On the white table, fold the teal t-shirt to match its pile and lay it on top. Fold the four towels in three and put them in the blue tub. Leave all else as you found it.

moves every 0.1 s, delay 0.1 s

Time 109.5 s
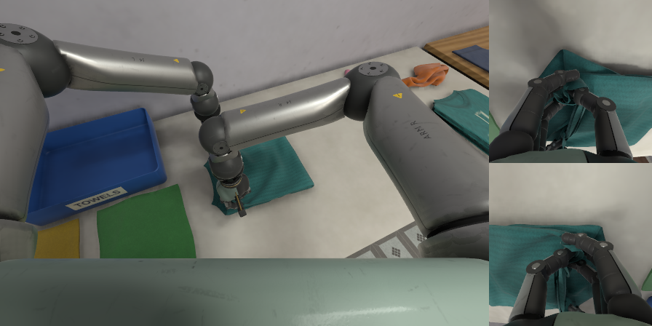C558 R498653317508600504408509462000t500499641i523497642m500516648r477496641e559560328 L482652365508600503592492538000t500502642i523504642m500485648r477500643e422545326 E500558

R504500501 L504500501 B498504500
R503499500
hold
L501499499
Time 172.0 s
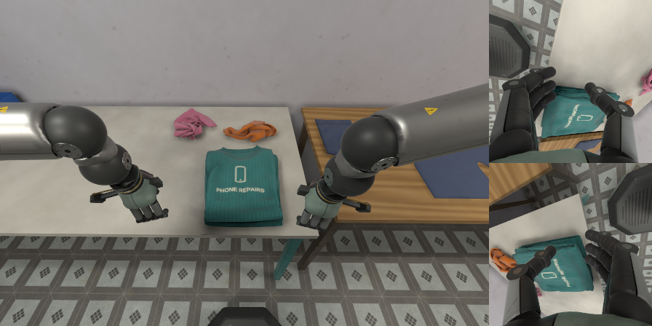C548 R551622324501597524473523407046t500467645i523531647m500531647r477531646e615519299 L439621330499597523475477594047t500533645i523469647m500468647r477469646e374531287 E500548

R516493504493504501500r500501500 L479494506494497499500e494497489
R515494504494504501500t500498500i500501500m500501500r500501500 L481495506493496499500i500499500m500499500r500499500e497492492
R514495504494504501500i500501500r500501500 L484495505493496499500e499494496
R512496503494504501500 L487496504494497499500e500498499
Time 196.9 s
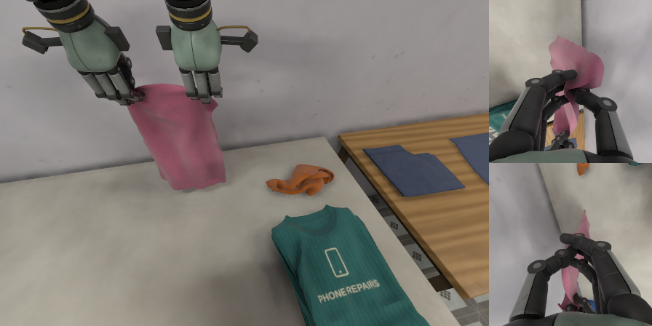C548 R485553354499594534500534406000t500502640i523494641m500512648r477500644e550483290 L443553353500594535500465594001t500505642i523501643m500486647r477497644e392492274 E500548

B483544507
B482547507
B480551508
B479553509
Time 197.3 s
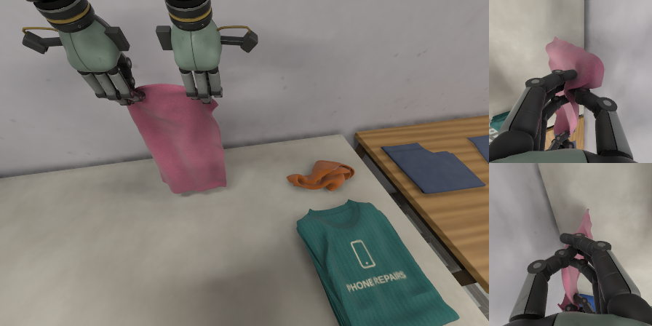C548 R485553354499594534500534406000t500502640i523494641m500512648r477500644e550483290 L443553353500594535500465594001t500505642i523501643m500486647r477497644e393492274 E500548

B477558510
B476560510
B475562510
B475564511
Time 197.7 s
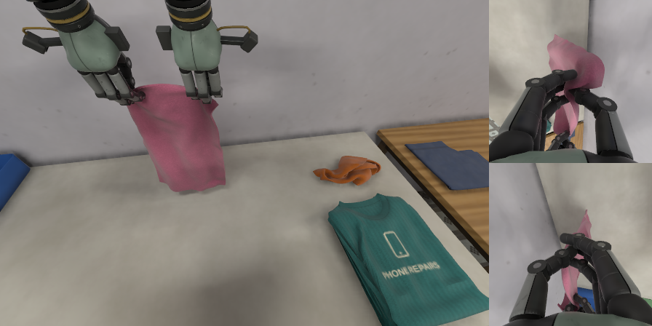C548 R485553354499594534500534406000t500502640i523494641m500512648r477500644e550483290 L443553353500594535500465594001t500505642i523501642m500486647r477497644e393492274 E500548

B475566511
B475566511
B474566511
B473567511
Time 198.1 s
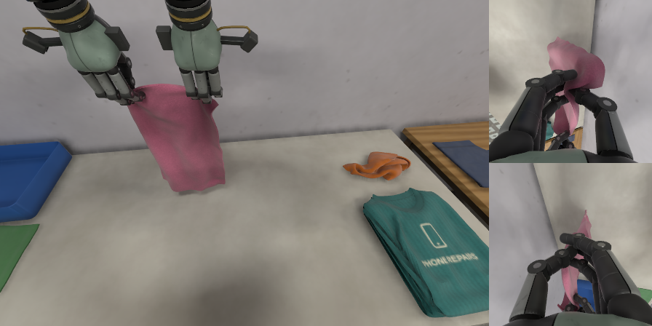C548 R485553354500594534500534406000t500502640i523494641m500512648r477500644e550483290 L444553354500594535500465594001t500505642i523501642m500486647r477497644e393492274 E500548

B473567511
B474566511
B475564511
B476563510
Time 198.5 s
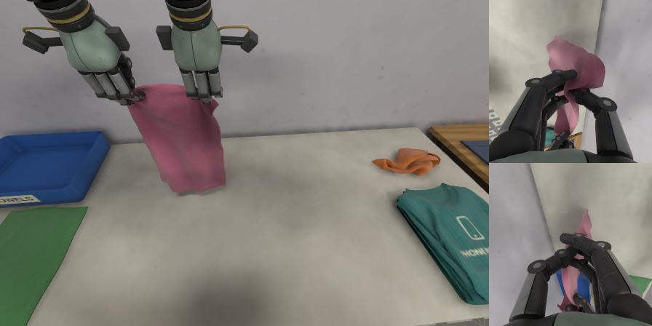C548 R485553354500594534500534406000t500502640i523494641m500512648r477500644e551483290 L444553354500594535500465594001t500505642i523501642m500486647r477497644e394492275 E500548

R505500501500500500500 B476562510
B477559509
B478556509
B479553509
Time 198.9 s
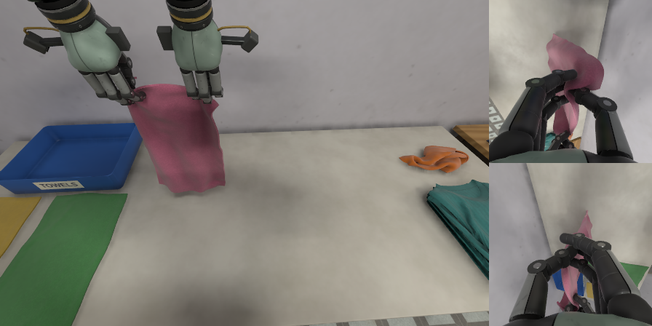C548 R485553354500594534501534406000t500502640i523494641m500512648r477500644e551483290 L444553354500594535500465594000t500504642i523501642m500486647r477497644e394492275 E500548

B480551509
B482547508
B484543507
B485539506
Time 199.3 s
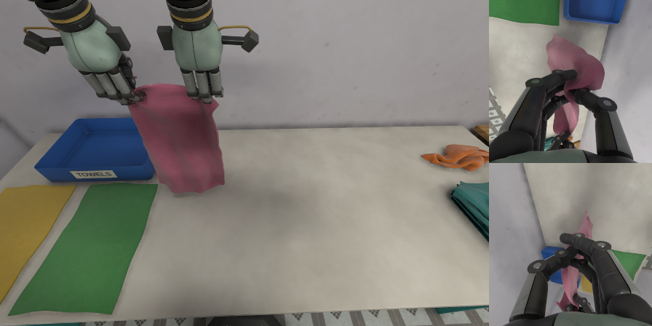C548 R485553354500594534501534406000t500502640i523494641m500512648r477500644e551483290 L444553354500594535500465594000t500504642i523501642m500486647r477496644e394492275 E500548

B487534505
B489529505
B491524504
B492519503
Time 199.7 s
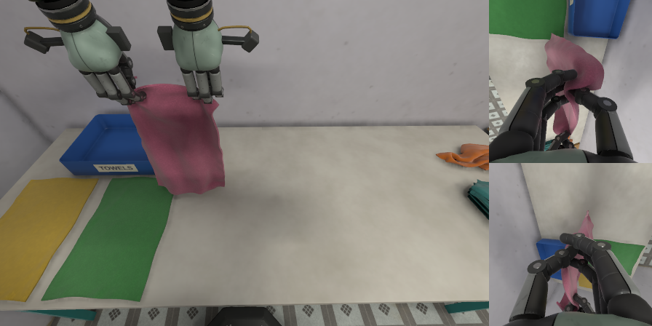C548 R485553354500594534501534406000t500502640i523494641m500512648r477500644e551483290 L444553354500594535500465594000t500504642i523501642m500486647r477496644e394492275 E500548

B494514502
B497509502
hold
hold
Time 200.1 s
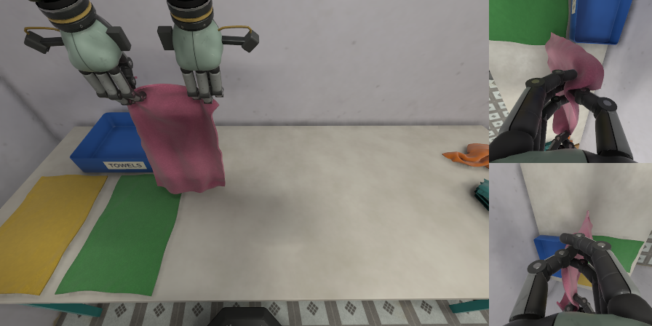C548 R485553354500594534501534406000t500502640i523494641m500512648r477500644e551483290 L444553354500594535500465594000t500504642i523501642m500486647r477496644e394492275 E500548

hold
hold
L497499498
hold
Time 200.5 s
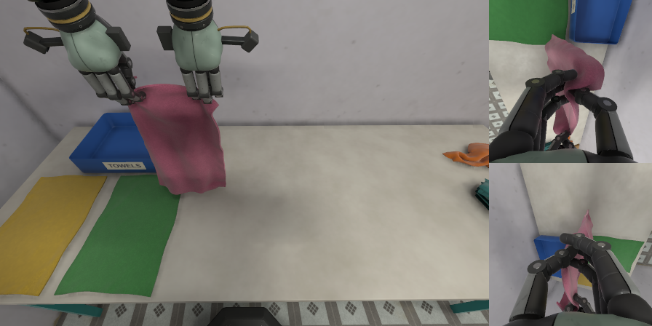C548 R485553354499594534501534406000t500502640i523494641m500512648r477500644e550483290 L443553354500594535500465594000t500504642i523501642m500486647r477496644e393492275 E500548

hold
hold
hold
hold
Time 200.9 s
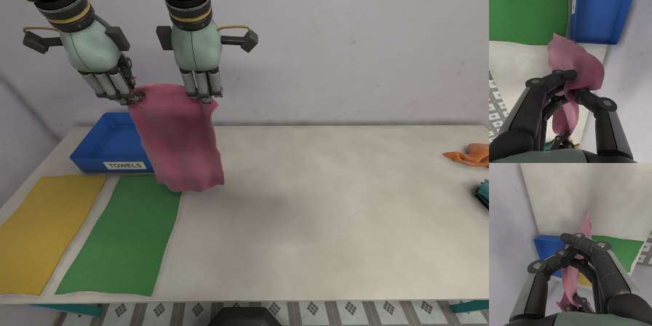C548 R485553354500594534501534406000t500502640i523494641m500512648r477500644e550483290 L444553354500594535500465594000t500504642i523501642m500486647r477496644e393492275 E500548

R501499498500500500500 L501499498500500500500
hold
hold
hold
